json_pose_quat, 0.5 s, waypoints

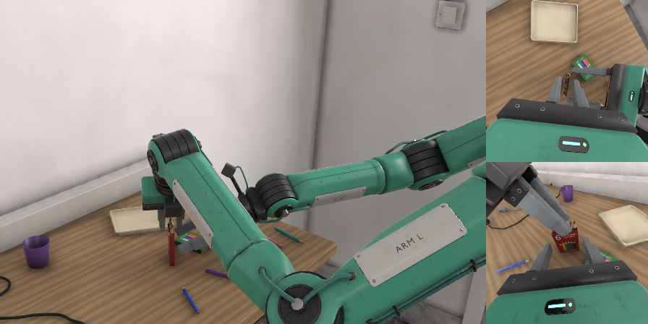R 694 320 848, 60 68 -42, 75 -67 0, 64. L 711 338 891, 35 -31 -89, -67 -75 0, 22. Camera 9 1065 1448, 54 -74 -39, -80 -60 4
{"right": {"position": [0.694, 0.320, 0.848], "rotation": [0.222, -0.768, -0.344, -0.493], "gripper": 0.064}, "left": {"position": [0.711, 0.338, 0.891], "rotation": [0.085, 0.907, -0.346, 0.223], "gripper": 0.022}}

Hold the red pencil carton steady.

{"right": {"position": [0.712, 0.339, 0.835], "rotation": [0.226, -0.766, -0.345, -0.494]}, "left": {"position": [0.711, 0.338, 0.925], "rotation": [0.085, 0.906, -0.346, 0.229]}}
